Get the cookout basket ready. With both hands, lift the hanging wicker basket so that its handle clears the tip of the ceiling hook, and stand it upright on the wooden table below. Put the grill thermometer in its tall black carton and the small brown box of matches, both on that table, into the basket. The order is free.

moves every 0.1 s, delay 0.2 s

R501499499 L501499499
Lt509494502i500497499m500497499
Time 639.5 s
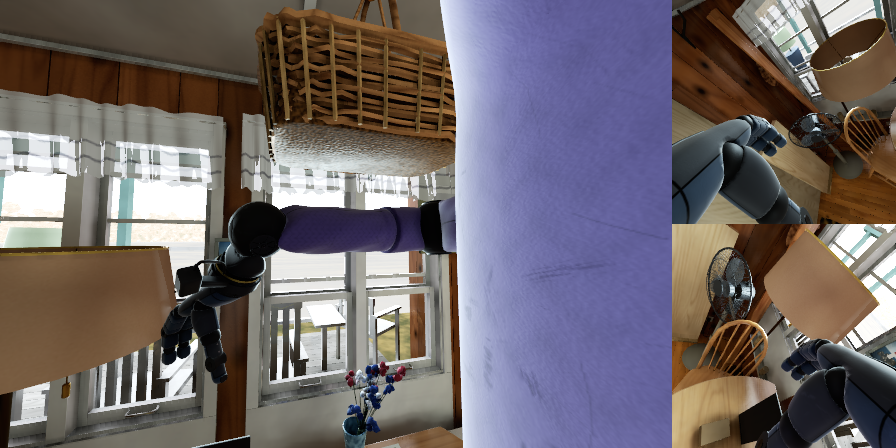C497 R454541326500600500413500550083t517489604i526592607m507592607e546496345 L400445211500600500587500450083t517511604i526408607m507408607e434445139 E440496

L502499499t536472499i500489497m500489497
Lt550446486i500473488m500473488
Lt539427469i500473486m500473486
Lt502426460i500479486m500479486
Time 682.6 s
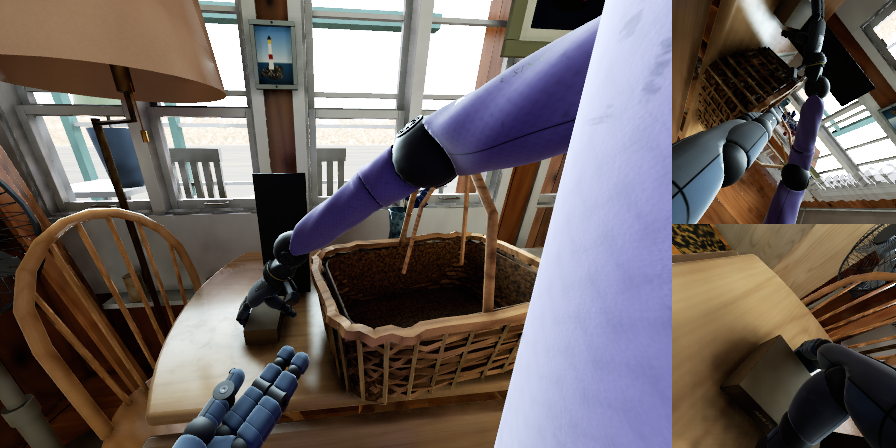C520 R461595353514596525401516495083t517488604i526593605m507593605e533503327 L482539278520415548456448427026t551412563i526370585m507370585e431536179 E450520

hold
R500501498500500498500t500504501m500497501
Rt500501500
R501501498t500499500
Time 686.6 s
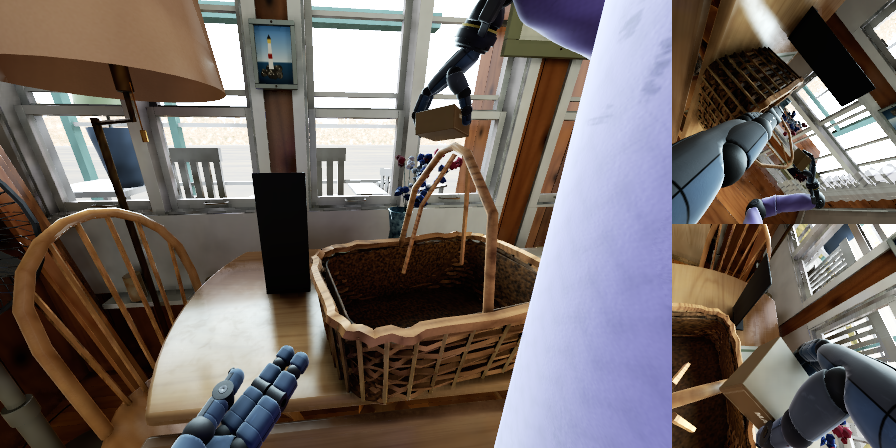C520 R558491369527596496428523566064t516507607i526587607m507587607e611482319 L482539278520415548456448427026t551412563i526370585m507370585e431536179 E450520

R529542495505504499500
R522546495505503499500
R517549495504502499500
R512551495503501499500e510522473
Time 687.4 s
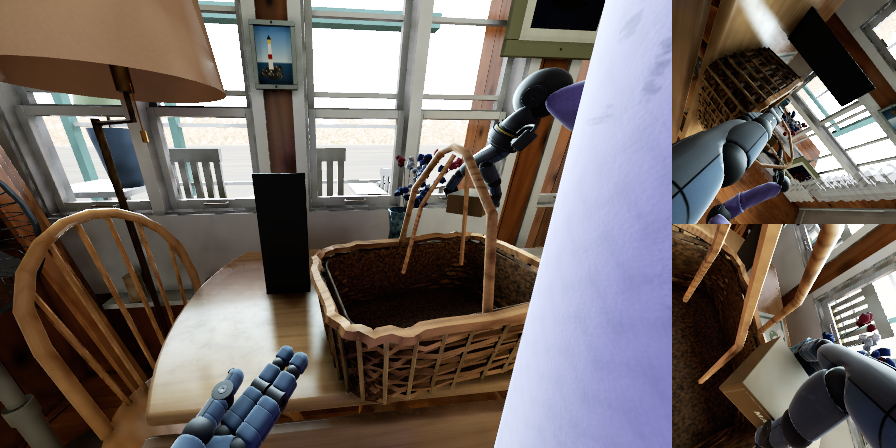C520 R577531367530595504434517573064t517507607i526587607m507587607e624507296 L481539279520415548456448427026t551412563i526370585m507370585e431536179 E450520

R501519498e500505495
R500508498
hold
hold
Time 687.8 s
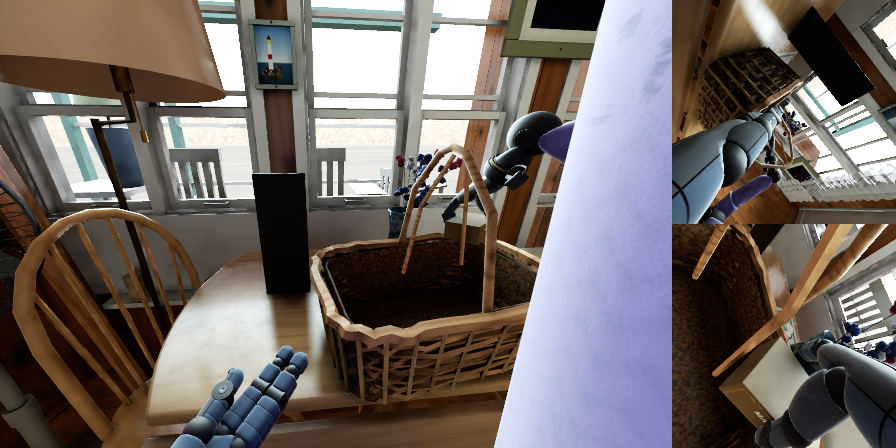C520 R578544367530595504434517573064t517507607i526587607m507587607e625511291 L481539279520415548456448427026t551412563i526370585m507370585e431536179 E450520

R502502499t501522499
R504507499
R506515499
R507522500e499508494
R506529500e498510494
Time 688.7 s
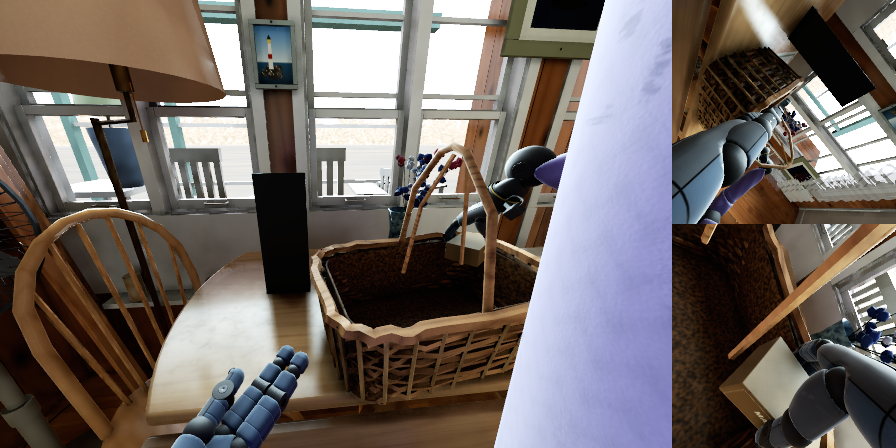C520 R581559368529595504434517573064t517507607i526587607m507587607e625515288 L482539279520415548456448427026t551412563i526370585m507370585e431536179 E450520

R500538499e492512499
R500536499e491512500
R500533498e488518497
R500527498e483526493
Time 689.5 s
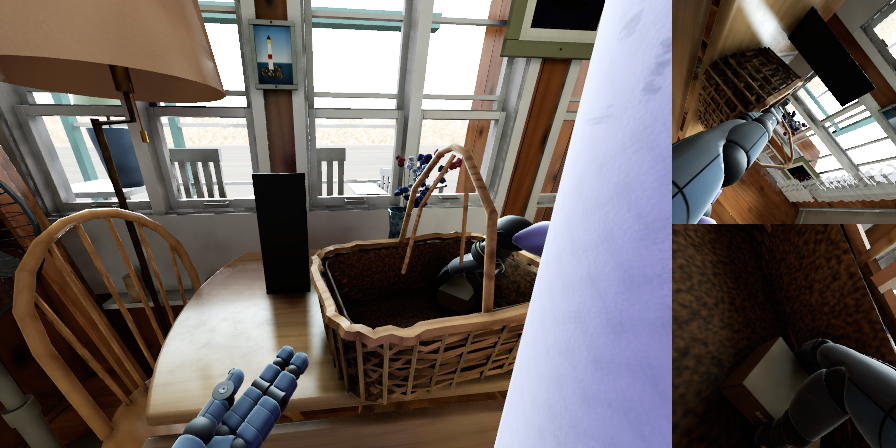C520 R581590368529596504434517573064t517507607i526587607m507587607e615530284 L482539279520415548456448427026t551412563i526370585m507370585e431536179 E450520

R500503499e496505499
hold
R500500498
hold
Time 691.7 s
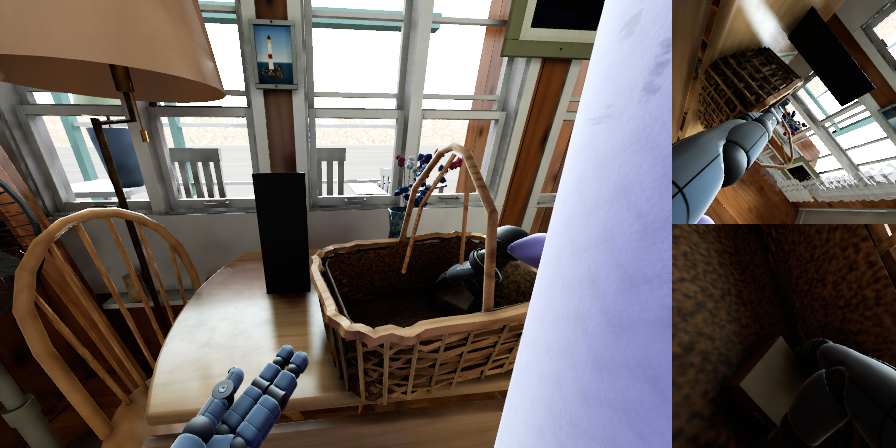C520 R581594368529596504434517573083t517487603i526595605m507595605e612534283 L482539279520415548456448427026t551412563i526370585m507370585e431536179 E450520

R500478499e515481506
R500469499e518475508
R500461499e517476507
R500454499e513481505
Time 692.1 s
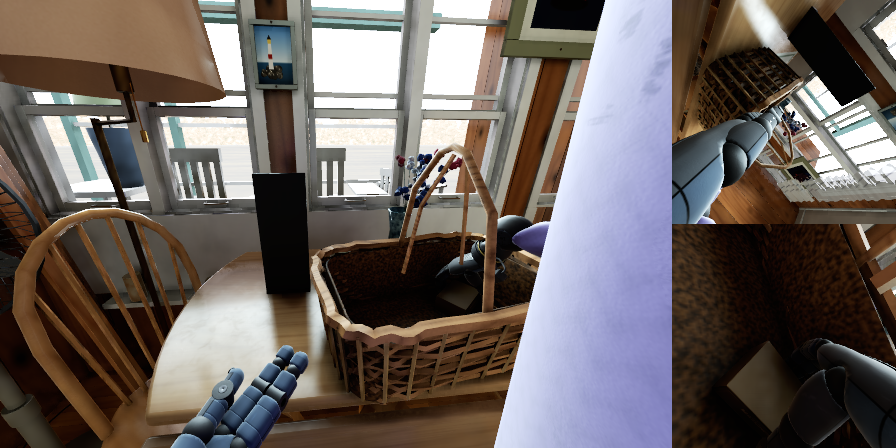C520 R581587368529596504434517573083t517487603i526595605m507595605e616529284 L481539279520415548456448427026t551412563i526370585m507370585e431536179 E450520

R500449499e510484504
R500446499e508484505
R500445499e507484507
R500445500e505485510
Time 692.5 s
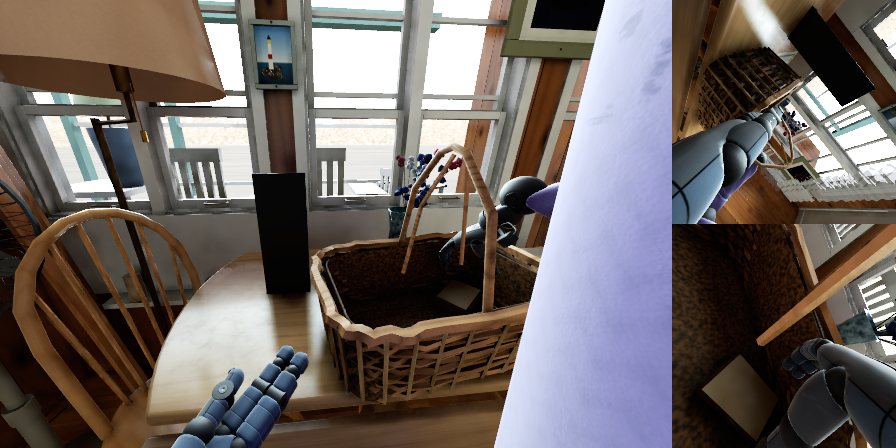C520 R581567368529596505434517573083t517487603i526595605m507595605e622520286 L482539279520415548456448427026t551412563i526370585m507370585e431536179 E450520

R499446500499501500500e503486512
R496446500499503501500e500485516
R491447501498505502500e497484521
R486448503497507503500e494482526
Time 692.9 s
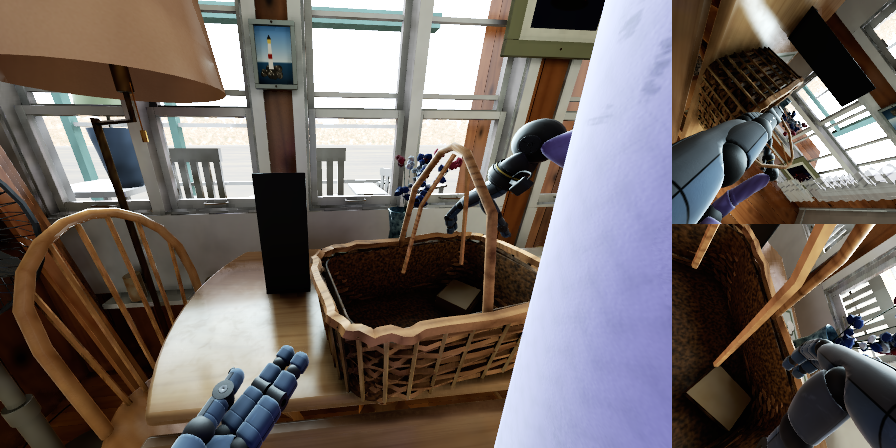C520 R581543368529596503434517574083t517487603i526595605m507595605e624514289 L482539279520415548456448427026t551412563i526370585m507370585e431536179 E450520

R480450505497508504500e491479530
R474454507497508504500e488474533
R470457508497509503500e486471533
R466460508498509503500
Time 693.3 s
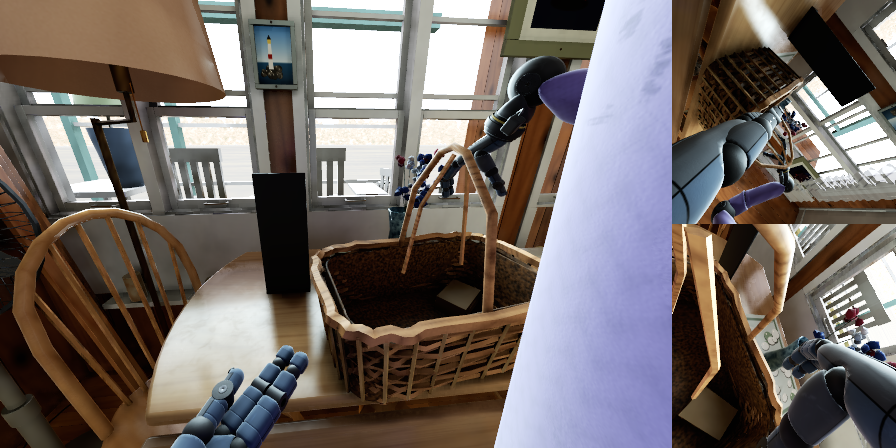C520 R573522370524597497441517579083t517487603i526595605m507595605e622506300 L481539279520415548456448427026t551412563i526370585m507370585e431536179 E450520

R463463508498508504500
R460466508498508504500
R458467509499508504500
R457470510499508504500
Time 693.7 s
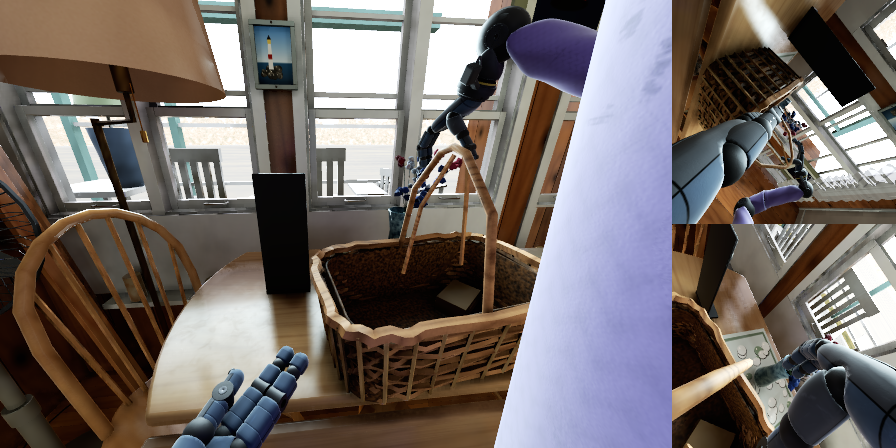C520 R558506373518598490451518586083t517487603i526595605m507595605e615492313 L482539279520415548456448427026t551412563i526370585m507370585e431536179 E450520

R456472509500508504500
R455474508500507504500
R454477508500507504500
R452480508501507504500e463465512
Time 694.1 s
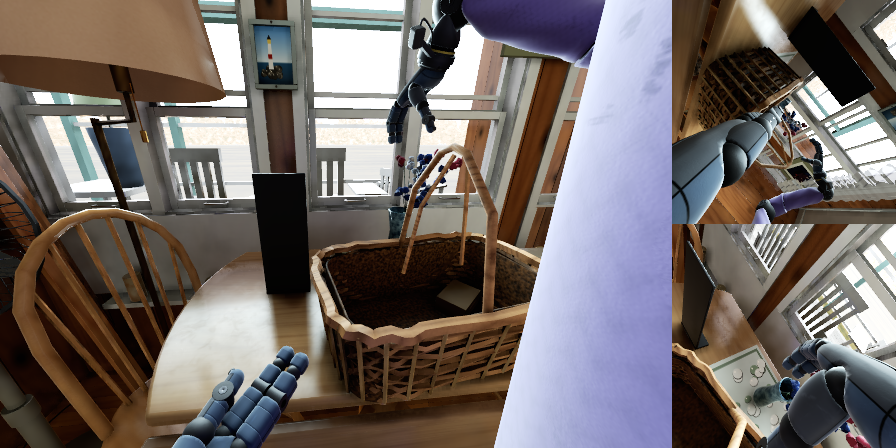C520 R538493378511598487461517591083t517487603i526595605m507595605e605474323 L482539278520415548456448427026t551412563i526370585m507370585e431536179 E450520

R451482507502507504500e462468509
R451486505502507504500e461473507
R449491504502506504500
R449497504503506504500
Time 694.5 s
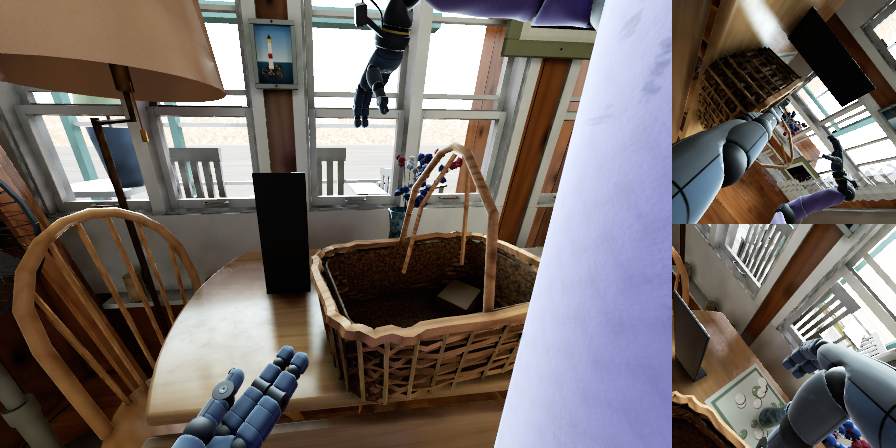C520 R517485382504599487470514595083t517487603i526595605m507595605e589459328 L482539278520415548456448427026t551412563i526370585m507370585e431536179 E450520

R449502502503506505500
R450507500504506505500
R450511499504506505500e457496501
R453517499504506504500e458499499
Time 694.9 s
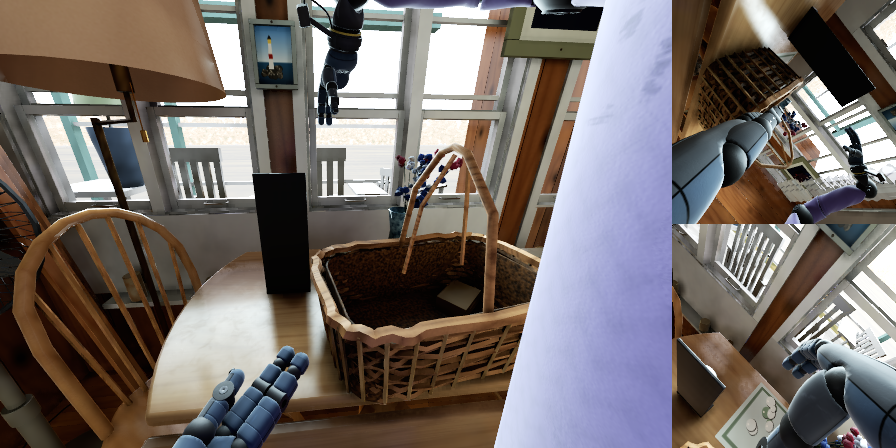C520 R494485384497599490479509597083t517487603i526595605m507595605e571452331 L482539278520415548456448427026t551412563i526370585m507370585e431536179 E450520

R456522499504505504500
R461527498504504504500
R469529498503504504500
R479526498502503503500
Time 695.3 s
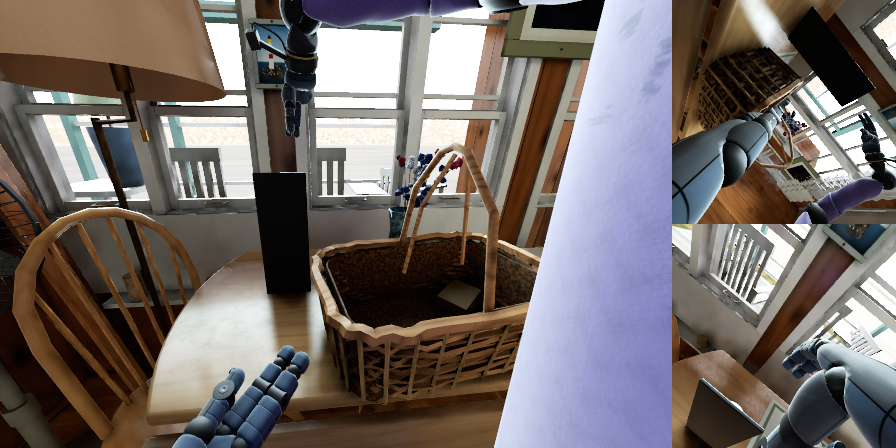C520 R474494384490599495486503599083t517487603i526595605m507595605e553451331 L482539278520415548456448427026t551412563i526370585m507370585e431536179 E450520

R489520498502502502500
R495511498
R499504499
hold
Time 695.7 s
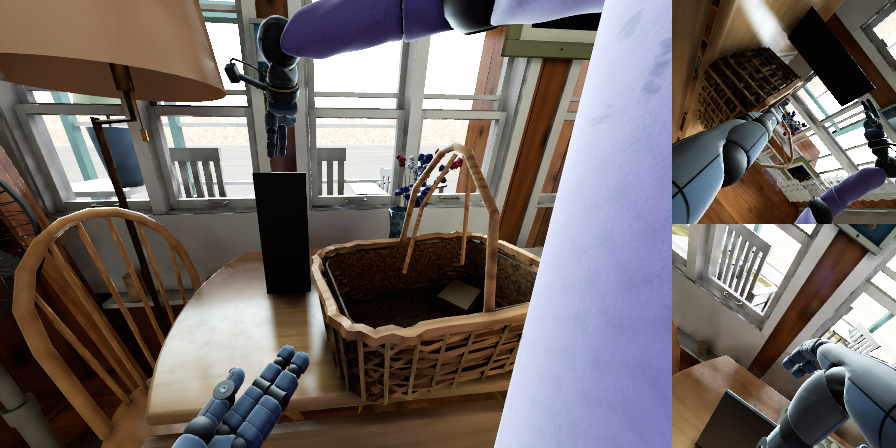C520 R465505384487599499491500600083t517487603i526595605m507595605e545456331 L482539278520415548456448427026t551412563i526370585m507370585e431536179 E450520

R501498498
hold
R501500498t500512502i500487501m500487501
R501504499
R502509499i500489501m500489501
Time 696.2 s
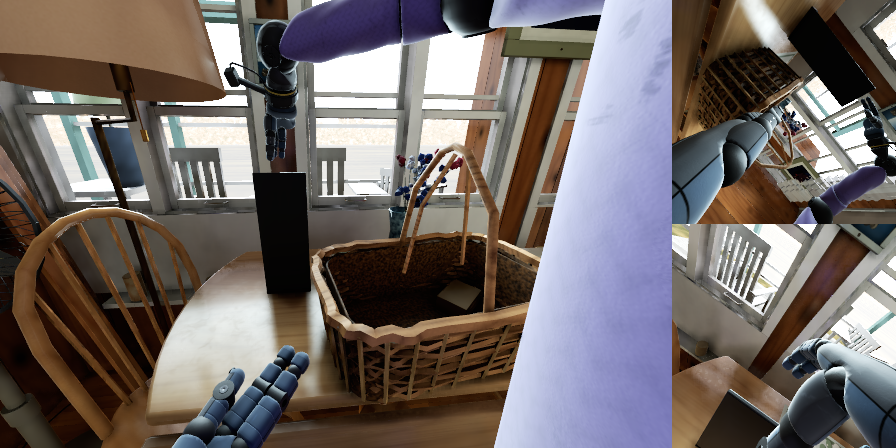C520 R465506384487599499491500600083t517487603i526594606m507594606e544457331 L482539278520415548456448427026t551412563i526370585m507370585e431536179 E450520

R503514499t500511501i500488500m500488500e499505501
R504518498t500514500i500488500m500488500e500505501
R503519498500500501500t500513500i500489500m500489500e500508502
R502518499t500511500i500488500m500488500e498509502
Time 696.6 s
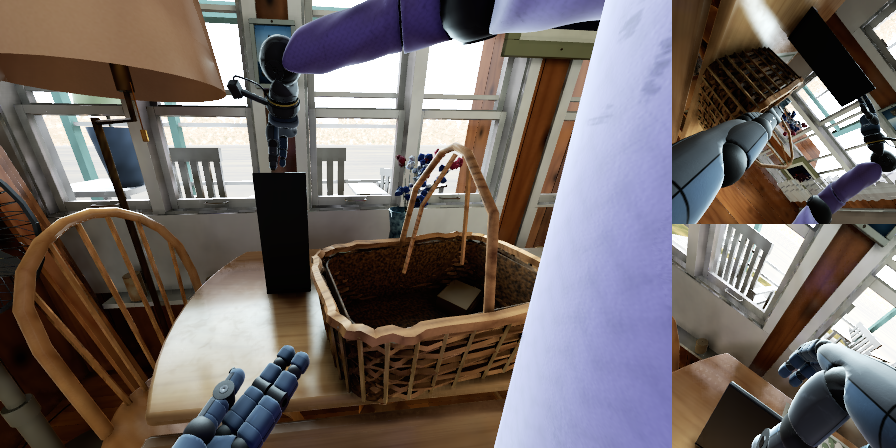C520 R466511384487599499491500600060t517502606i526577607m507577607e545459331 L482539278520415548456448427026t551412563i526370585m507370585e431536179 E450520

R501515499t500501500i500498500m500499500
R501510498t501510499i500492498m500496499
R501506498t500503500i500496500m500496500
R500502498t500503500i500496500m500496500
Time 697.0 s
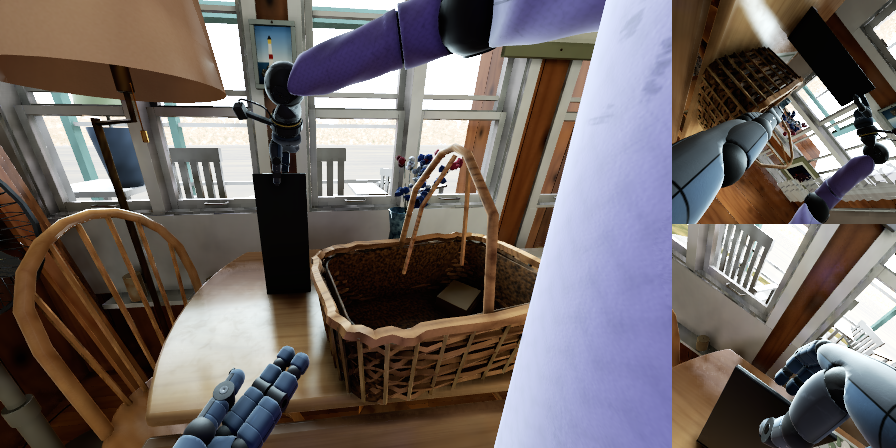C520 R466520384486599499491500600039t517513606i526567607m507567607e545462332 L482539278520415548456448427026t551412563i526370585m507370585e431536179 E450520

Rt500506499i500495499m500497500
Rt501518496i500488496m500493498
Rt500503500i500497500m500498500
Rt499494501i500503501m500503501
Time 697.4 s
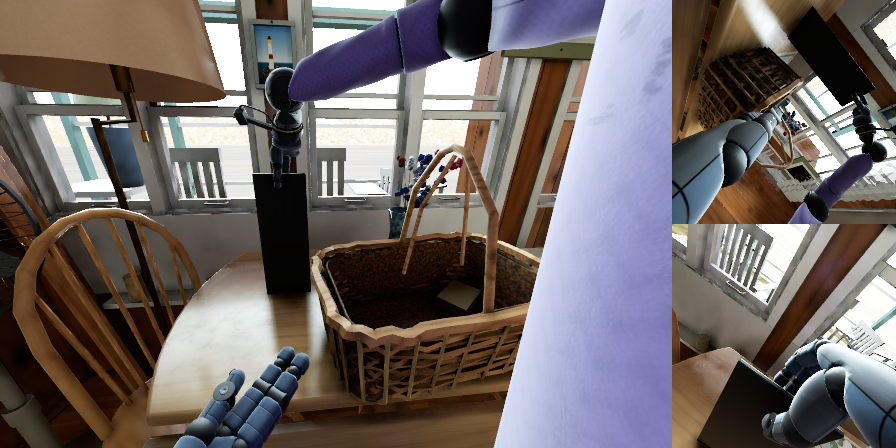C520 R466521384486599499491500600026t517520605i526562606m507562606e545463333 L482539278520415548456448427026t551412563i526370585m507370585e431536179 E450520

Rt499498502i500498502m500498502
Rt500501501
Rt500504500i500495500m500495500
Rt500505500i500494500m500494500
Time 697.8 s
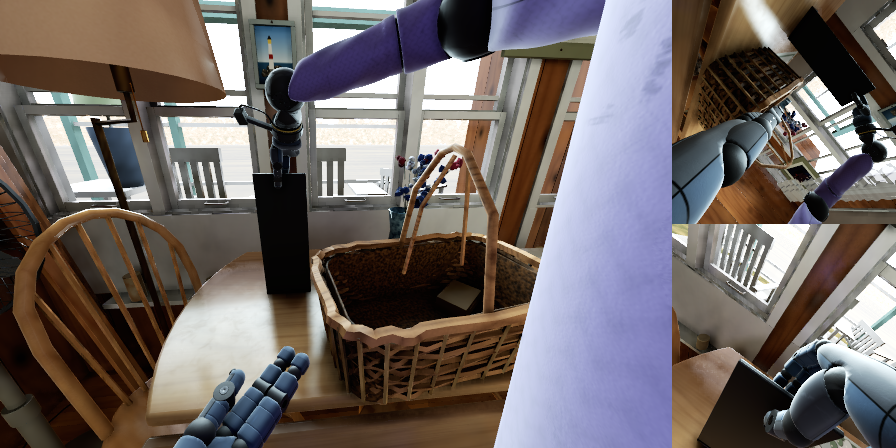C520 R466521384486599499491500600021t517522605i526559607m507559607e545463333 L482539278520415548456448427026t551412563i526370585m507370585e431536179 E450520

Ri500494500m500494500
Rt500504500i500495500m500495500
Rt500504500i500494500m500494500
Rt500505500i500494500m500494500
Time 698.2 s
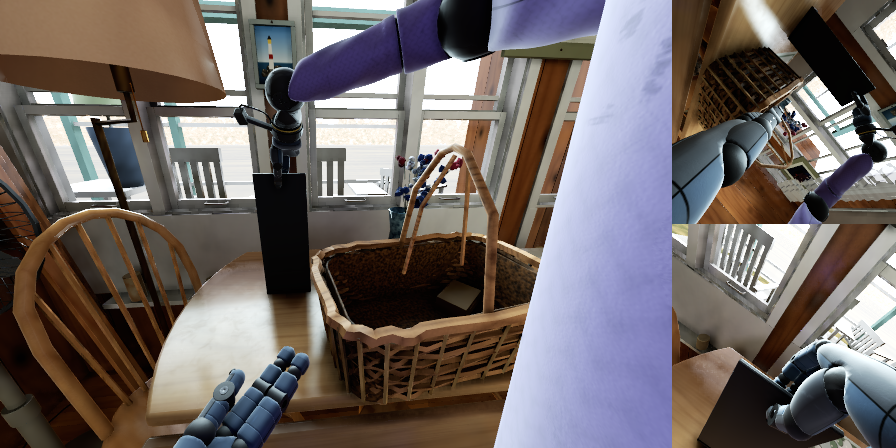C520 R466521384486599499491500600009t517527606i526551607m507551607e545463333 L482539278520415548456448427026t551412563i526370585m507370585e431536179 E450520

Rt500505500i500495500m500495500
Rt501510497i500494497m500497498
Rt502521491i500488492m500494496
Rt504529485i500482488m500491494
hold
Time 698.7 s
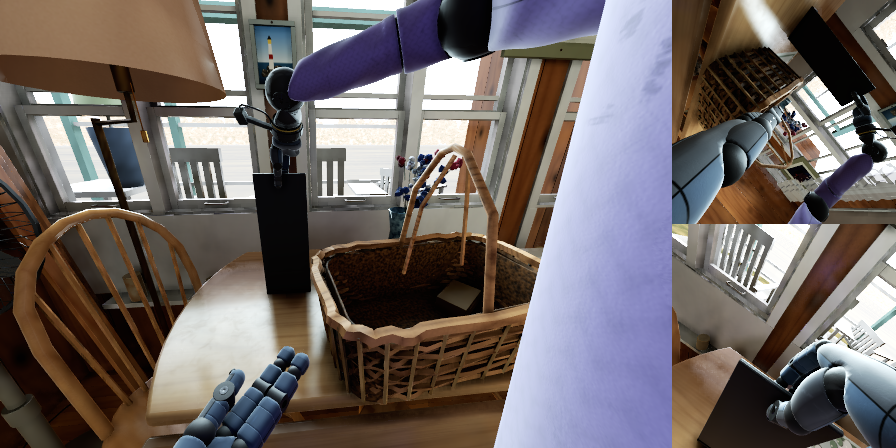C520 R466521384486599499491500600002t517529606i526547607m507547607e545463333 L482539278520415548456448427026t551412563i526370585m507370585e431536179 E450520

Ri500481489m500489495
Rt503527487
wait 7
R501495498
R502490498500499499500
R503479497501498498500
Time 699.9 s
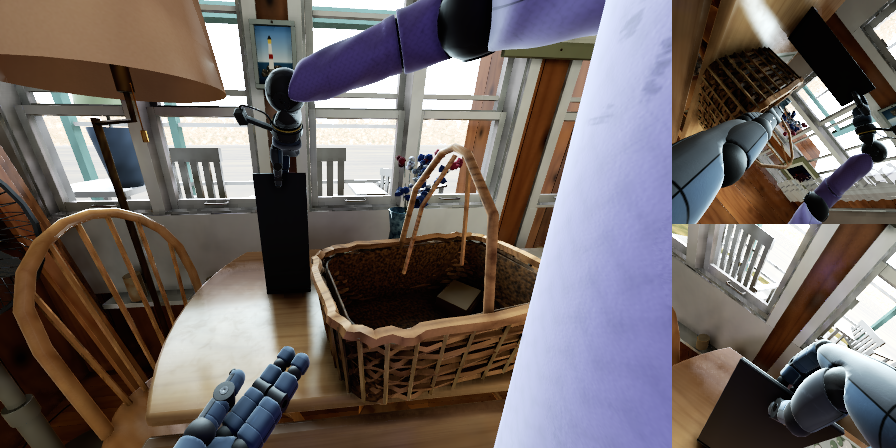C520 R466521384486599499491500600000t517531605i526547606m507547606e545463332 L482539278520415548456448427026t551412563i526370585m507370585e431536179 E450520

R506467495503498497500
R510457492505497496500e510479496
R515451489506495495500e516480497
R520449487506495494500e521485498
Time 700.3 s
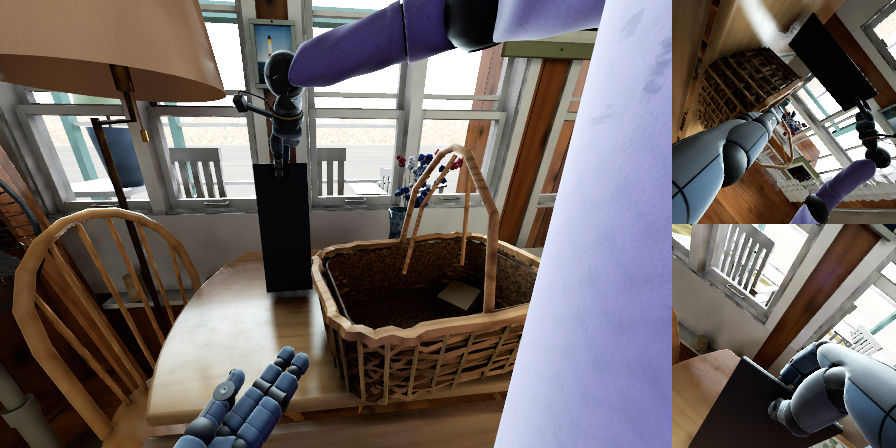C521 R468513383489599501488498599000t517531605i526547607m507547607e547459332 L482539278520415548456448427026t551412563i526370585m507370585e431536179 E450520

R523450486505495495500e524485497
R526453485503495497500
R529454483501496498500
R531457482498497500500
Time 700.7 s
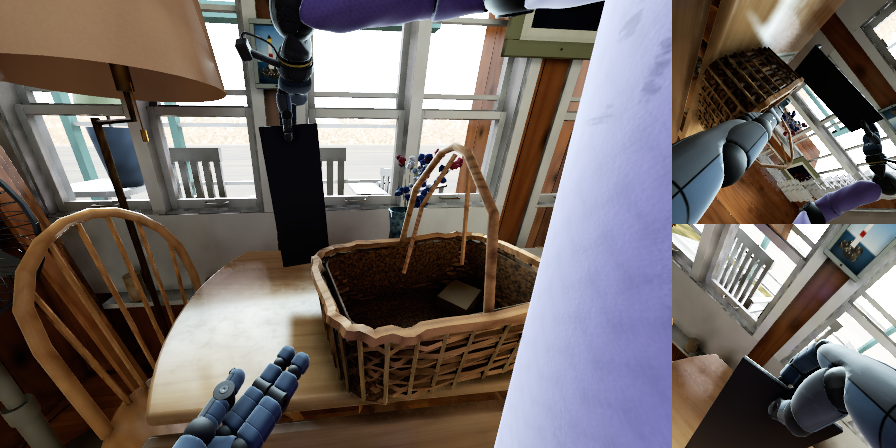C521 R476493379495600509481491598000t517531605i526547607m507547607e557451331 L482539278520415548456448427026t551412563i526370585m507370585e431536179 E450520

R533459481496498502500
R537464481495498504500
R540470479494499505500e537504494
R543479478493499505500e539509493
